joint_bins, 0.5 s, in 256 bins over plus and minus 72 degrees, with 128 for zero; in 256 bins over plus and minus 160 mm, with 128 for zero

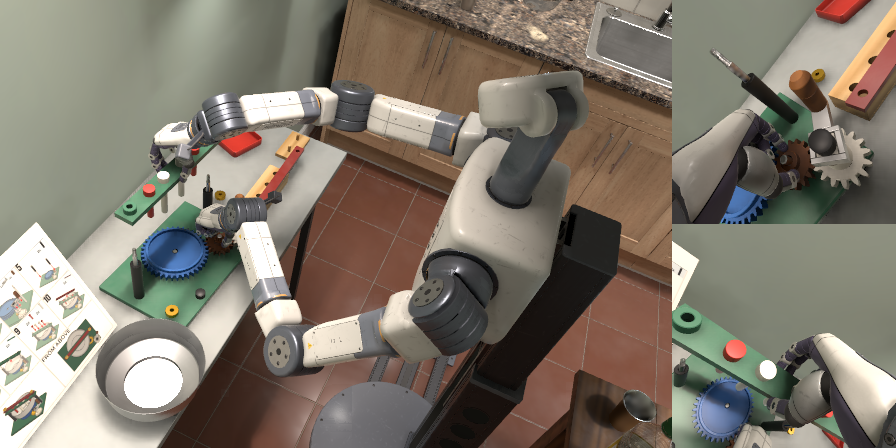R joints 82 4 -70 70 40 -88 62, 678 47 308, 3 -1 -100, 100 -6 3, 35, tips 15 22 124, 24 72 125, 7 72 125, -10 43 56, -22 42 51. L joints 37 6 -47 80 16 -67 24, 605 -32 55, 0 0 -100, -92 40 0, 15, tips 15 -26 125, 15 -69 126, 6 -44 74, -10 -40 66, -22 -39 60. Torso joints 765. Base. Camera 154 828 1227, 14 -66 -74, -91 -38 17

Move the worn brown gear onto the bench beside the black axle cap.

128 128 128 128 128 128 128 54 128 128 128 128 128 128 128 128 128 128 128 128 128 128 128 128 128 128 128 128 128 128 0 129 121 126 129 137 126 128 128 126 128 128 126 128 128 126 128 128 128 128
